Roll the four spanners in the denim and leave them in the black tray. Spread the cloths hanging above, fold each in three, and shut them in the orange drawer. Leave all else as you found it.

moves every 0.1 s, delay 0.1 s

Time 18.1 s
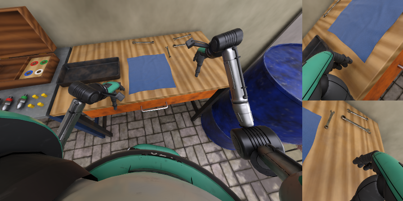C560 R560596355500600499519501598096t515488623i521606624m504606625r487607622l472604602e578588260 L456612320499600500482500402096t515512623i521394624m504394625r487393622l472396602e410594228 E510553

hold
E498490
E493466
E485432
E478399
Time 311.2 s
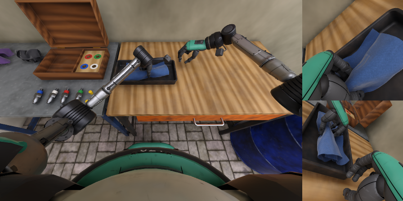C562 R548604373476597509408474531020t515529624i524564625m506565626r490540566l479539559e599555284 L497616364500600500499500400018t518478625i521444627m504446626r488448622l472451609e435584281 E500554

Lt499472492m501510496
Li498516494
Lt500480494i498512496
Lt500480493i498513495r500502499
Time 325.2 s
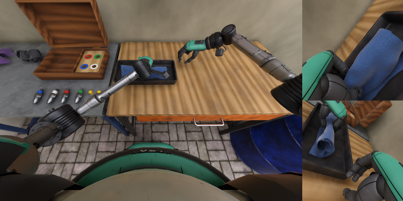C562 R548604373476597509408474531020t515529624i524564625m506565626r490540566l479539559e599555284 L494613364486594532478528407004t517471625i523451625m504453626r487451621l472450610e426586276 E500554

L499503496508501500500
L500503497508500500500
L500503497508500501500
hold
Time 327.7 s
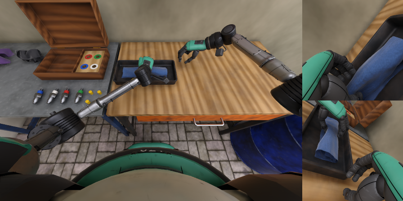C562 R548604373476597509408474531020t515529624i524564625m506565626r490540566l479539559e599555284 L495612367485588546477542412038t514480623i521427625m504428625r487427621l472425610e425587274 E500554

hold
L500500500
hold
L500499500t500501500i500498500m500497500r500498500l500498500
L500495499499500500500
L500491497
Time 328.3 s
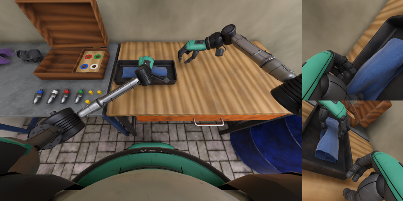C562 R548604373476597509408474531020t515529624i524564625m506565626r490540566l479539559e599555284 L495612367486588546477542412042t515482624i521425626m504425625r487424621l472422610e426587274 E500554

L499486495498500500500
L498483495497500500500
L497480495496500499500
L495480495496500499500
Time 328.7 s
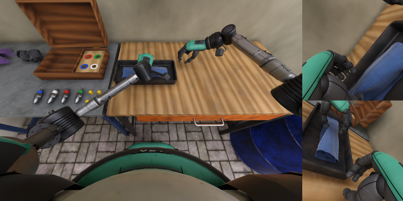C562 R548604373476597509408474531020t515529624i524564625m506565626r490540566l479539559e599555284 L495606365486589543477539411044t515482624i521424626m504423625r487423621l472422610e425586275 E500554

L493480495495502497500
L491481495494505495500e485491503
L489482495494506494500
L486483496495506494500
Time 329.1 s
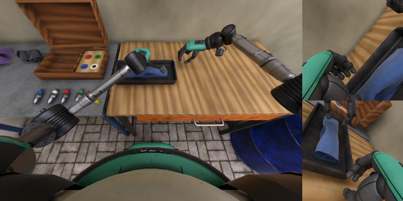C562 R548604373476597509408474531020t515529624i524564625m506565626r490540566l479539559e599555284 L492598363492593537475534409044t515482624i521424626m504423625r487423621l472422610e421584276 E500554

L483484497495506494500
L481484497494506494500
L481485497495505495500
L482488497495505495500
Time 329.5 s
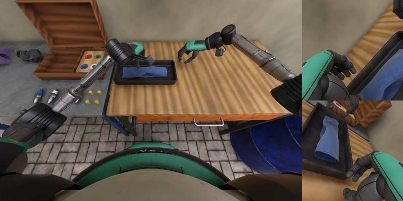C562 R548604373476597509408474531020t515529624i524564625m506565626r490540566l479539559e599555284 L485592361503596529470529409044t515482624i521424626m504423625r487423621l472422610e413580275 E500554

L484492498496504496500
L487494499497503497500
L493496500
hold
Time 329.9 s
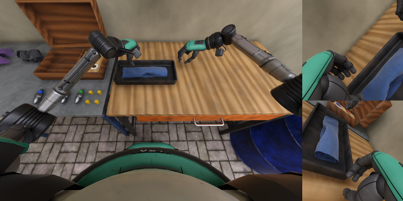C562 R549604373476597509408474531020t515529624i524564625m506565626r490540566l479539559e599555284 L479588360509597524466526410044t515482624i521424626m504423625r487423621l472422610e407578274 E500554

hold
hold
E497491
E490468
E479435
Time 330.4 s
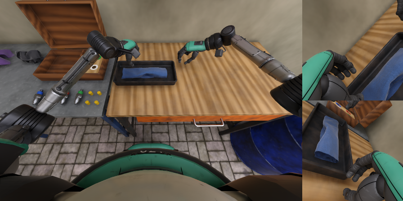C561 R548604373476597509408474530020t515529624i524564625m506565626r490540566l479539559e599555284 L479588360509597524467526409044t515482624i521424626m504423625r487423621l472422610e406578273 E500554

E468402
E460381
E458376
E463390
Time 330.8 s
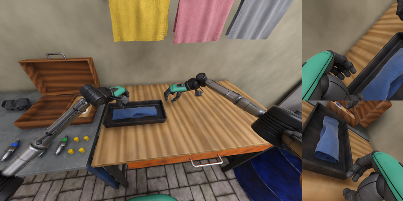C538 R530612374475597506405474518020t515529624i524564625m506565626r490540566l479539559e591562292 L463596352506597525478526406044t515482624i521424626m504423625r487423621l472422610e402585256 E492531

E474421
hold
hold
hold
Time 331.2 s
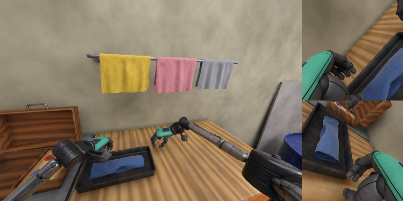C519 R514619375474597503404474508020t515529624i524564625m506565626r490540566l479539559e584570300 L450603345503597526489526404044t515482624i521424626m504423625r487423621l472422610e399592244 E486512

hold
hold
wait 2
E505509
E519532
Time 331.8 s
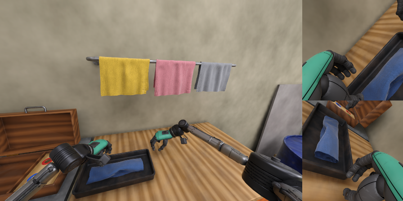C518 R513619375474597503404474508020t515529624i524564625m506565626r490540566l479539559e584570300 L449603345503597526489526404044t515482624i521424626m504423625r487423621l472422610e399592243 E486512

E538561
E551581
E551582
E537560
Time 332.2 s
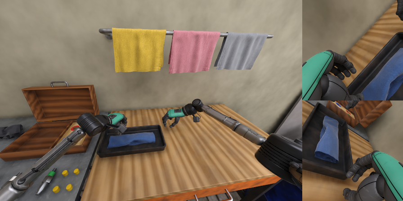C532 R535614372475597506406474522020t515529624i524564625m506565626r490540566l479539559e593565288 L467598352507597525475526407044t515482624i521424626m504423625r487423621l472422610e403587259 E494525

hold
hold
hold
hold
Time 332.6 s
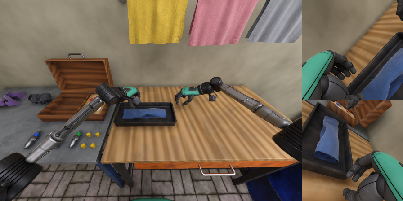C541 R548610369476597509408474531020t515529624i524564625m506565626r490540566l479539559e599561280 L479595356509597524466526410044t515482624i521424626m504423625r487423621l472422610e406584269 E500534

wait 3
Rt499497500i500504501m500501500
Rt499486502i500516503m500510502r500497508l500500502
Rt499472502i499528502m500523503r499505533l501498521
Rt501468499i497530498m499534500r497537553l498517544
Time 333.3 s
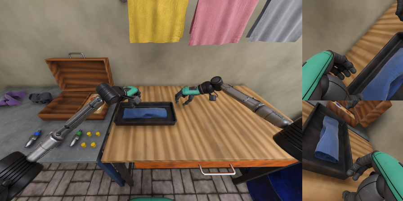C542 R548610369476597509408474531039t514520626i524576628m506571627r490538572l479539561e599561280 L479594356509597524466526410044t515482624i521424626m504423625r487423621l472422610e406584269 E500534

Rt501474496i497524496m498526499r497562543l493553542
Rm498518497r498553519l491562519
Rt500493498r501525502l495541499
Rr501513498l500518494
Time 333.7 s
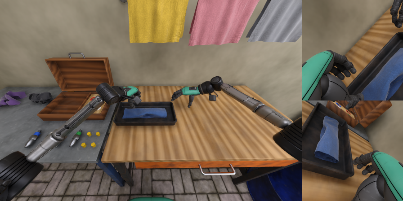C542 R549610369476597509408474531096t515489623i521605624m504604626r487597623l471593607e599561280 L479594356509597524466526410044t515482624i521424626m504423625r487423621l472422610e406584269 E500534

Rr501509499l501507496
Rr500506499 B504498500
B512495500
B521492501
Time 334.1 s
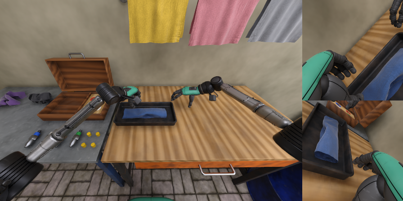C541 R549610369476597509408474531096t515488623i521606624m504606625r488606622l473601604e599561280 L479594356509596525466526410044t515482624i521424626m504423625r487423621l472422610e406584270 E500534

B527489501
L501502503 B529488501
B526490500
B518493500
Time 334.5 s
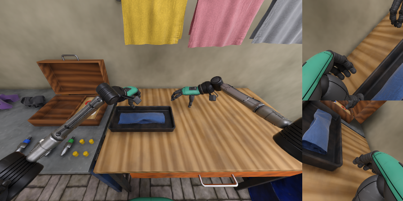C542 R548611368476597509408474531096t515488623i521606624m504606625r488607622l473601604e598561277 L479595356509597524466526410044t515482624i521424626m504423625r487423621l472422610e405584267 E500534

R499497497500500500500
hold
hold
B501500500
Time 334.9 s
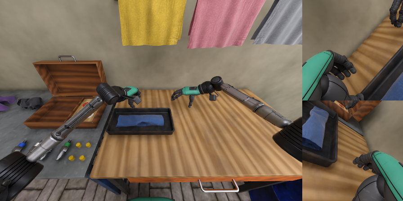C542 R549610369476597508408474531096t515488623i521606624m504606625r488607622l473601604e599561280 L479594356509597524466526410044t515482624i521424626m504423625r487423621l472422610e406584270 E500534

hold
hold
hold
hold
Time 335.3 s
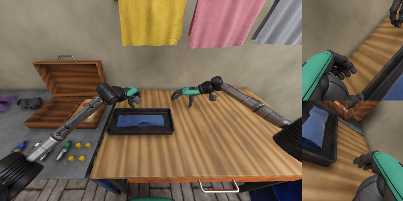C542 R549611368476597508409474531096t515488623i521606624m504606625r488607622l473601604e598561279 L479595356509597524466526410044t515482624i521424626m504423625r487423621l472422610e406584268 E500534

hold
hold
hold
hold
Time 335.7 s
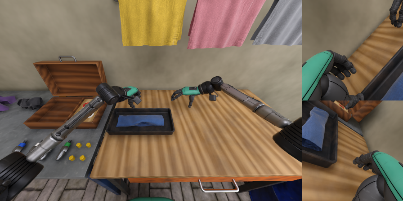C542 R549610369476597508408474531096t515488623i521606624m504606625r488607622l473601604e599561280 L479594356509597524466526410044t515482624i521424626m504423625r487423621l472422610e406584269 E500534

hold
hold
hold
hold
hold
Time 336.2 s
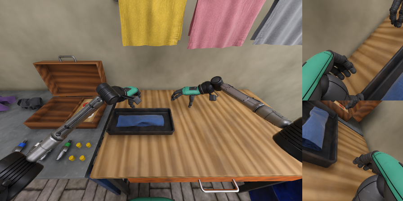C542 R549610369476597508409474531096t515488623i521606624m504606625r488607622l473602604e599561280 L479594356509597524466526410044t515482624i521424626m504423625r487423621l472422610e406584269 E500534

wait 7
R499500500e496510499
R499500499e492517498
Re491518497
R499499500e490516498
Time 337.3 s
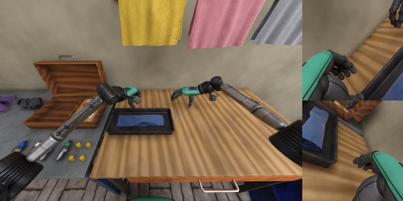C542 R548610369476597508408474531096t515488623i521606624m504606625r488607622l472602604e597565279 L479594356509597524466526410044t515482624i521424626m504423625r487423621l472422610e406584269 E500534

Re489517499
R499500499e488517500
Re486516500
R499499499t500507501i500495501m500498500r500498500l500497502e486515500
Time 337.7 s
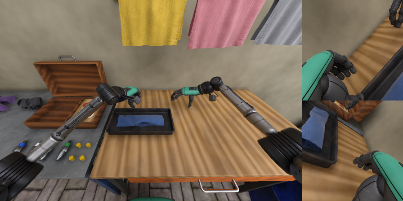C542 R549610369476597509409474531096t515488623i521606624m504606625r488607622l472602603e593572278 L479595356509597524466526410044t515482624i521424626m504423625r487423621l472422610e406584269 E500534

R498498497502501501500t500513501i500489501m500492500r500492500l500493504e490517494 L499499498502499500500
R497497493503504502500t500516501i500486501m500488500r500488500l500490505 L498498496504499499500
R496492491506507503500t500513500i500488500m500488500r500488500l500490504 L497497494506498499500
R494491487508509504500t500513500i500489500m500488500r500488500l500489502 L497496492508497499500
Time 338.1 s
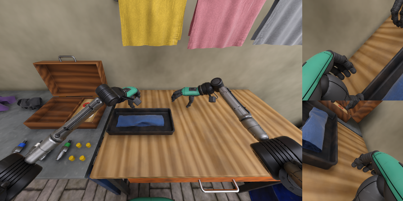C542 R548610368475596512410472533081t515501624i521594626m504598625r488598622l472595607e590578275 L479594355509596527467529410044t515482624i521424626m504423625r487423621l472422610e405584268 E500534

R493489485510511505500t500513500i500489500m500488500r500488500l500489501 L496495492510496498500
R492488485510512505500t500507500i500490500m500488500r500488500l500496500 L495495492511496498500
R492487485510512505500t500504500i500495500m500490500r500494500l500496500 L495494493511496498500
R492487486511512505500t500502500i500497500m500495500r500495500 L495494493511496498500
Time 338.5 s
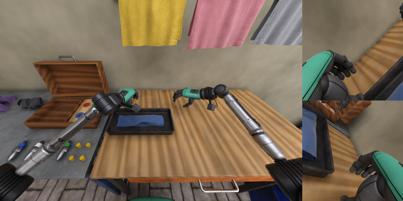C542 R545605363473592528417463542051t515515624i521580626m504583625r488582622l472582609e597584262 L477592353510591540472541413044t515482624i521424626m504423625r487423621l472422610e402587262 E500534

R492487487511512505500t500501500i500498500m500500499r500497500 L496494494511496498500
R492487487511512505500t500508499i500494499m500499499r500497500 L496493494511496498500
R492486488511512505500t499500500i500499500m500499500 L496492495511496498500
R492486488511512505500t500499500 L496493496511495498500
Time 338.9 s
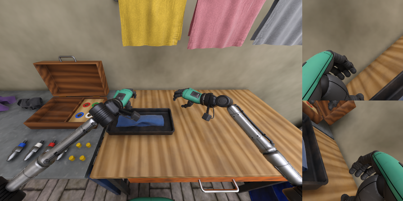C542 R542599358474584547428450549043t515518624i521575625m504578625r488577622l472579609e601589249 L475589351510583555479555420044t515482624i521424626m504423625r487423621l472422610e401590255 E500534

R491487489511512506500 L496493496512495498500
R491487490511512505500m500499500 L497492497512496498500
R491486492511512505500 L497492497511496499500
R491486493511512505500 L497492498511496498500e505508489
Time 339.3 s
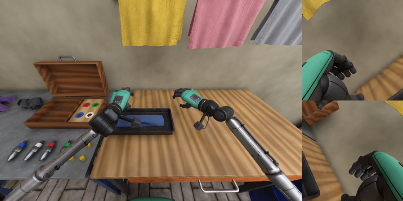C542 R538593354477573564442437552044t515518624i521576626m504577625r488577622l472579609e597595239 L474586350509572568486569429044t515482624i521424626m504423625r487423621l472422610e402593248 E500534

R492486493511512505500 L498491498511496498500e507508489
R492486494511513504500 L498491498511496498500e509509488
R493485495511513504500 L499490498511496498500e512510488
R492486495511512505500e450514481 L499492498511495498500e513510489
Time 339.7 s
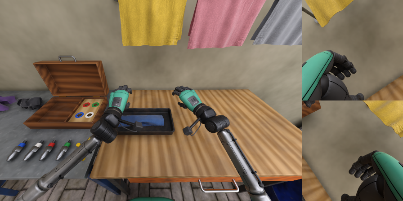C542 R536586352486561578456425550043t515518624i521576626m504576625r488577622l472579609e579606229 L472581349506561579491580440044t515482624i521424626m504423625r487423621l472422610e405597243 E500534

R492485496511512505500e453509483 L499491499512495498500
R492485497511512505500e451505485 L499491499512496498500
R494485498512510504500 L499490500513497499500
R495485499514506504500 L500490500514498499500
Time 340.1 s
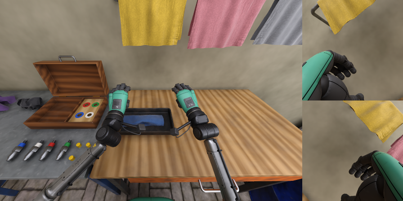C542 R534580351497547588470415544043t515518624i521576626m504576625r488577622l472579609e559610223 L472577349503546588498589454044t515482624i521424626m504423625r487423621l472422610e410601238 E500534

R496486500516503504500 L501490501515499499500
R496486501517500504500 L501490502516499500500
R496486502517499504500 L500490503517500500500
R497486503517499504500 L500489504517500500500
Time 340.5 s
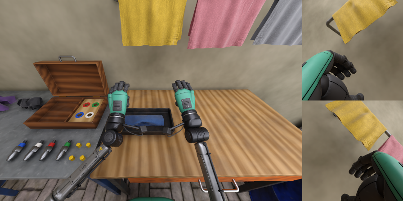C542 R532573351500526596477406526043t515518624i521576626m504576625r488577622l472579609e552610221 L472572350501527596500596473044t515482624i521424626m504423625r487423621l472422610e414603236 E500534

R497485504517499504500 L500487505518500500500
R496485504517499504500 L500487506518500500500
R497485505516499504500e504500519 L500487508517500500500
R497485506516500504500e504499522 L500486509517500500500
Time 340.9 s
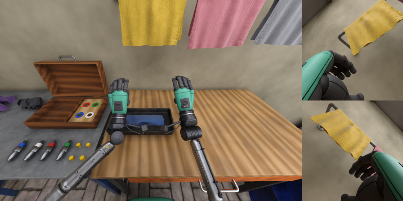C542 R530566353498502600482402501043t515518624i521576626m504576625r488577622l472579609e554610226 L472566352501501600500600499044t515482624i521424626m504423625r487423621l472422610e413602241 E500534

R497484507517500504500e502498525 L500485509517500500500
R496483508517499504500e499497527 L500485510517500500500
R497483509517499503500e501496530 L500485511517500500500
R497483510517499503500e505494534 L500484512517500500500
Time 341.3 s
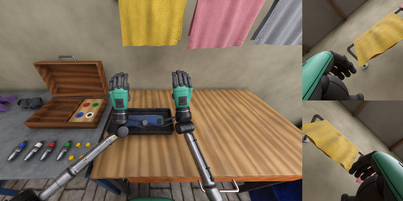C542 R529559356498477597488403477043t515518624i521576626m504576625r488577622l472579609e555609236 L472559355501477597500597523044t515482624i521424626m504423625r487423621l472422610e414599251 E500534

R498484511517499504500e507491537 L500484513516500500500
R498483512516499504500e506488539 L500483514516500500500
R498482513516500504500e504484540 L500483514517500500500
R498482513517500504500e502481542 L500482514517500500500
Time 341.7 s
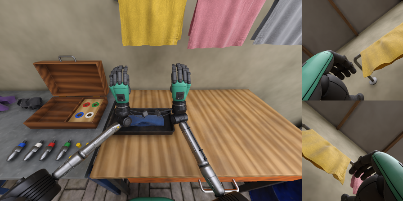C542 R528551360498454589493411454043t515518624i521576626m504576625r488577622l472579609e558606251 L472552360501454589501589546044t515482624i521424626m504423625r487423621l472422610e419596263 E500534

R499483513516500503500e501479540 L500483514515500500500
R499485513514499503500e500478537 L500485513513500500500
R499487511511499502500e497480530 L500487511511500500500
R499490508508500502500 L500489508509500500500
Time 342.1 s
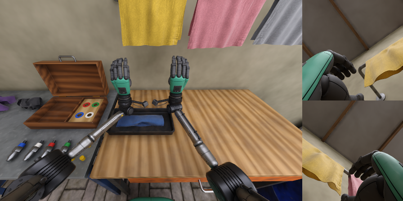C542 R528543365501435576498424435043t515518624i521576626m504576625r488577622l472579609e558597267 L472544365501435576501576565044t515482624i521424626m504423625r487423621l472422610e426590274 E500534

R499493504504500501500 L500493504505500500500
hold
R500499499500500500500
R500500499
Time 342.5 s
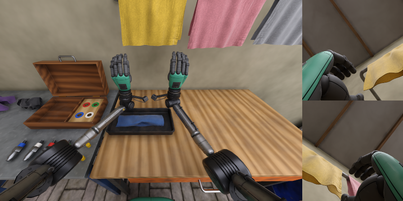C542 R527540367501429571499429429043t515518624i521576626m504576625r488577622l472579609e557593273 L472541367501429570501570571044t515482624i521424626m504423625r487423621l472422610e429587279 E500534

hold
Rt500502500i500497500m500498500r500498500l500499500 Lt500497500i500503500m500502500r500502500l500501500
R500498502t500504500i500496500m500495500r500495500l500496500 L500498502t500495500i500505500m500505500r500505500l500503500
R500495504t500501500i500499500m500499500l500496500 L500495504
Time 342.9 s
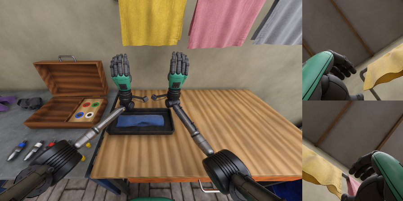C542 R527540367502429571499429429041t515518624i521574626m504575625r488576622l472579609e556593273 L472541367501429570501570571041t515481624i521426626m504424625r487424621l472422610e429587279 E500534

R500492508t500507499i500496499m500499500l500496500 L500491507t501495499m500501500l500503500
R500489511t500501500i500499500m500499500l500499500 L500489509t500499500m500501500l500500499
R500487512t500502500i500498500m500499500l500499500 L499488511t500501500l500501500
R501487512t500508498i500495499m500497499 L499488511l500501500
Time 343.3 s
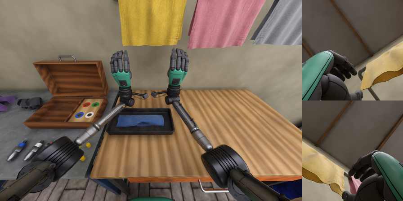C542 R527537371502429571499429429034t515523624i521571625m504573625r488572622l472575609e556590276 L472537370501429570501570571034t515477624i521429626m504428625r487428621l472425609e430585281 E500534

R501488512t500500501i500499500m500499500 L500487511
R500487512500499499500t500498501i500502500 L500487511
R500487512 L500487511
R500488511500500500500 L500488511499500500500
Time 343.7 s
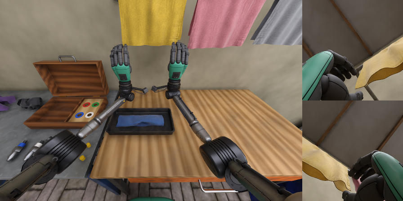C542 R528531376501429571499429429033t515523624i521570625m504571625r488572622l472574609e554586281 L472532375501429570501570571035t515478624i521429626m504428625r487428621l472426609e433581285 E500534

R500490509 L500490509
R500493506 L499493506
R500496503 L500495503
hold
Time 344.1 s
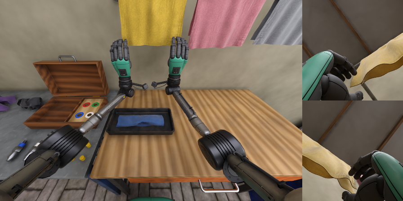C542 R528528380501429571499429429034t515523624i521571625m504572625r488572622l472574609e553581284 L472529379501429571501571571035t515478624i521429626m504428625r487428621l472426609e434578287 E500534

hold
hold
Rt500505500i500496500m500496500r500495500l500495500 Lt500496500i500506500m500505500r500504500l500505500
hold
Rt500505500i500496500m500495500r500495500l500495500 Lt500496500i500506500m500505500r500504500l500505500
